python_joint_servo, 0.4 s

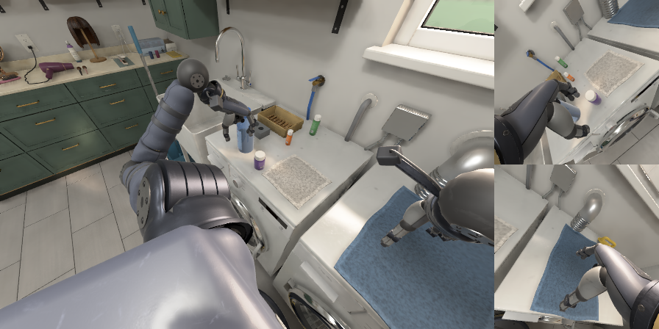R joints 104 12 -90 116 -112 95 -77, 439 46 198, 0 0 -100, 100 0 0, 96, tips 15 -12 123, 24 105 124, 6 106 125, -10 40 66, -22 39 60. L joints -34 50 78 129 83 -100 -2, 281 491 190, 0 0 -100, -100 4 0, 64, tips 15 -8 124, 24 -86 126, 6 -86 125, -10 -40 66, -22 -39 60. Torso joints 677. Base. Head 62 47. Camera 88 70 539, 32 60 -73, 88 -47 0
right.servo_j([1.814, 0.212, -1.573, 2.024, -1.963, 1.662, -1.347])
right.gripper.move(0.096)
right.move_thumb(0.015, -0.012, 0.123)
right.move_index(0.024, 0.105, 0.124)
right.move_middle(0.006, 0.106, 0.125)
right.move_ring(-0.010, 0.040, 0.066)
right.move_little(-0.022, 0.039, 0.060)
left.servo_j([-0.587, 0.870, 1.358, 2.259, 1.456, -1.748, -0.027])
left.gripper.move(0.064)
left.move_thumb(0.015, -0.008, 0.124)
left.move_index(0.024, -0.086, 0.126)
left.move_middle(0.006, -0.086, 0.125)
left.move_ring(-0.010, -0.040, 0.066)
left.move_little(-0.022, -0.039, 0.060)
torso.move(0.677)
base.move(0.000, 0.000, 0.000)
head.move(1.081, 0.820)

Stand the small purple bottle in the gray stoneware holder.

right.servo_j([1.814, 0.207, -1.574, 2.020, -1.964, 1.663, -1.346])
right.move_index(0.023, 0.106, 0.124)
right.move_little(-0.021, 0.038, 0.061)
left.servo_j([-0.587, 0.867, 1.360, 2.258, 1.457, -1.749, -0.031])
left.move_thumb(0.015, -0.007, 0.124)
left.move_index(0.024, -0.087, 0.126)
left.move_middle(0.006, -0.087, 0.125)
left.move_little(-0.021, -0.039, 0.059)
base.move(0.000, 0.000, -0.127)
head.move(1.079, 0.820)
